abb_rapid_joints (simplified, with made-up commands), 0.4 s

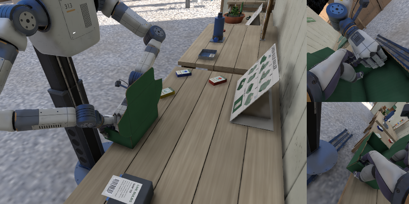R joints 0 53 -45 114 -111 50 120, 279 -170 38, 1 0 -100, -3 100 0, 6, tips 15 37 124, 20 58 125, 5 57 124, -13 58 121, -27 57 109. L joints 51 16 -97 93 63 -26 -21, 359 -151 89, 5 -25 -97, 8 97 -25, 26, tips 15 -27 124, 20 -69 125, 4 -67 125, -13 -68 121, -27 -70 110. Torso joints 830. Base. Camera 793 -682 688, -38 72 -58, 91 41 -7
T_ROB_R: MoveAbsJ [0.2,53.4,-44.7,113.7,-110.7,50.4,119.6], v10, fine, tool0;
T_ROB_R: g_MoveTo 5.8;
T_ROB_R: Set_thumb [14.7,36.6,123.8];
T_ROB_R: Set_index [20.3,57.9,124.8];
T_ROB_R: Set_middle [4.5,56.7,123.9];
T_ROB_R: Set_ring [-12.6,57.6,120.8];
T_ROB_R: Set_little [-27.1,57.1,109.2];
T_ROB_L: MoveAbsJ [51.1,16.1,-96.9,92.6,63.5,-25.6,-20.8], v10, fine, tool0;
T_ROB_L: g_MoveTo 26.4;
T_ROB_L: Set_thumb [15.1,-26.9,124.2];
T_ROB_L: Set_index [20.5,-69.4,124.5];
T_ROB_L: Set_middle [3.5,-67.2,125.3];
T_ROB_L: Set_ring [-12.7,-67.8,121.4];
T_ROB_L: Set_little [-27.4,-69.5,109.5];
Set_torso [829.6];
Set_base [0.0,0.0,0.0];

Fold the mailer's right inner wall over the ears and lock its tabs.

T_ROB_R: MoveAbsJ [0.1,53.8,-44.6,114.1,-110.5,50.5,119.8], v10, fine, tool0;
T_ROB_R: g_MoveTo 0.0;
T_ROB_R: Set_thumb [15.1,45.0,121.3];
T_ROB_R: Set_index [20.2,54.5,123.7];
T_ROB_R: Set_middle [4.2,55.2,122.7];
T_ROB_R: Set_ring [-12.6,56.8,120.6];
T_ROB_R: Set_little [-27.1,57.6,108.9];
T_ROB_L: MoveAbsJ [50.9,16.3,-96.5,93.1,62.9,-26.0,-20.5], v10, fine, tool0;
T_ROB_L: g_MoveTo 23.7;
T_ROB_L: Set_thumb [15.3,-27.5,124.4];
T_ROB_L: Set_index [21.8,-62.8,126.0];
T_ROB_L: Set_middle [3.6,-67.1,124.8];
T_ROB_L: Set_little [-27.4,-69.4,109.5];
Set_torso [827.7];
Set_base [0.0,-0.2,0.0];
